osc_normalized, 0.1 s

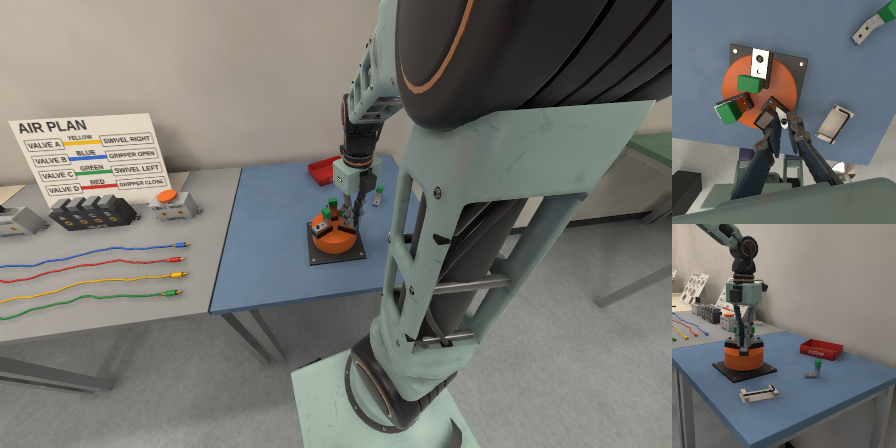R 384 -80 944, 0 -1 -100, 25 -97 1, 13. Base. Camera -5 109 1391, 64 -22 -74, -33 -94 0

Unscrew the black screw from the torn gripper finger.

[0.004, 0.002, 0.002, 0.001, -0.001, 0.316, 1.00, 0.000, 0.000, 0.000]
